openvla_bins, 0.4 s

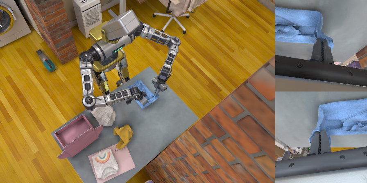R 50 72 1561, 33 32 89, -62 -64 46, 2. L 136 14 1595, -25 72 65, 62 63 -46, 3. Base. Camera 1546, 8 -42 -90

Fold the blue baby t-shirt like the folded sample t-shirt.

94 90 147 108 140 119 0 94 89 147 107 141 121 2 128 128 128
